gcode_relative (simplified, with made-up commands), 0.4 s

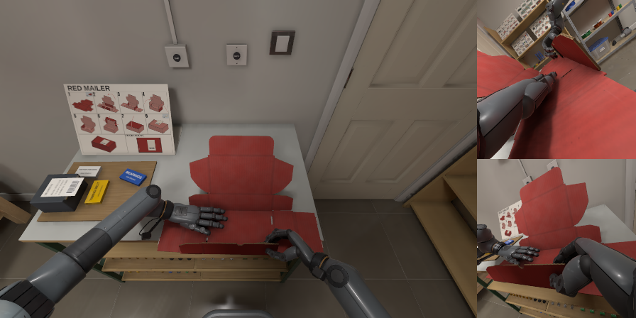R 334 -94 848, 2 85 -53, 100 -2 0, 8, tips 17 37 120, 25 59 122, 6 66 123, -14 66 121. L 433 140 759, 1 -31 -95, 0 95 -31, 28, tips 58 -103 74, 33 -142 96, 6 -153 101, -22 -144 97. Base. Head 0 50. Camera 124 -1 1517, 65 0 -76, 0 -100 0

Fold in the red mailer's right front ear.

T1 G91 G1 X-6.1 Y5.6 Z-0.6 A0.0 B0.0 C0.0 S0.0
T1 M100 (thumb) -0.1 4.7 -1.4
T1 M100 (index) -0.4 -5.1 -0.7
T1 M100 (middle) 0.0 -3.8 -0.1
T1 M100 (ring) -0.6 -2.8 0.1
T2 G91 G1 X0.0 Y0.0 Z0.0 A0.0 B0.0 C0.0 S12.6
T2 M100 (middle) 0.0 1.2 1.1
T2 M100 (ring) 0.0 0.9 0.4
